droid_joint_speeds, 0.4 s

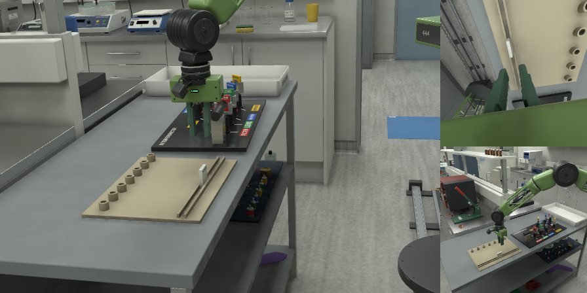R joints -18 65 66 0 50 -44, 1031 318 119, -1 0 -100, 89 -46 -1, 22. Torso joints 849. Base. Camera 1370 1626 546, -27 -91 -32, -95 30 -6

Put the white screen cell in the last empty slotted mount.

[-0.04, 0.15, -0.13, 0.00, 0.00, 0.17, 0.79, 0.000, 0.000, 0.000, 0.000]
